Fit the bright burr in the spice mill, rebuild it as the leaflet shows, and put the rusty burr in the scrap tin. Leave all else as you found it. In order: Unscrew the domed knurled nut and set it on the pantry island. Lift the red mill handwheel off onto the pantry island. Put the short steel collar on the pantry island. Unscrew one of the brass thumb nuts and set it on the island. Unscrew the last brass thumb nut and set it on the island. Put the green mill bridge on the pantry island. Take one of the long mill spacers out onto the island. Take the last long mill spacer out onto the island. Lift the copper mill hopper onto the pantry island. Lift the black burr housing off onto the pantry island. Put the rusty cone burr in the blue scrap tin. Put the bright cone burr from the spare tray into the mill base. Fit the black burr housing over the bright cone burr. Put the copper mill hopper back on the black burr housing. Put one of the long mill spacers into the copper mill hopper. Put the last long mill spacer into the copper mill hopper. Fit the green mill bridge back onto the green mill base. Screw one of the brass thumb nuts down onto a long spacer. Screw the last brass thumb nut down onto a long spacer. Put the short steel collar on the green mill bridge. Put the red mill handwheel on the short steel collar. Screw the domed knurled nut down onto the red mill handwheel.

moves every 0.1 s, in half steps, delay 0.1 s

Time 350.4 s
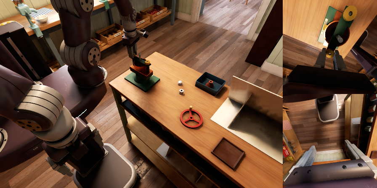C548 R454608291501600500567499574094e406502294 L482633443499600500445500416027e466517409

L499498498501606502500
L499498498501606502500
L499498498500608500500
L499498498501608502500
L499498498501606502500
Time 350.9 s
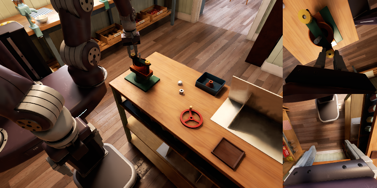C548 R454608291501600500567499574094e406502294 L482633444500600501400500501027e466517409

L499498498501606502500
L499498498501606502500
L499498498501608502500
L499498498502608503500
L499498498502606503500
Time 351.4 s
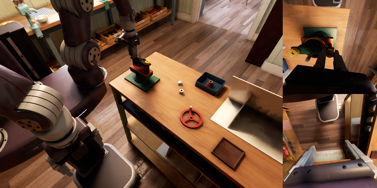C548 R454608291501600500567499574094e406502294 L482633443501600500448501585027e465517409

L499498498501606502500
L499498498503606501500
L499498498503608501500
L499498498501608502500
L499498498501608502500
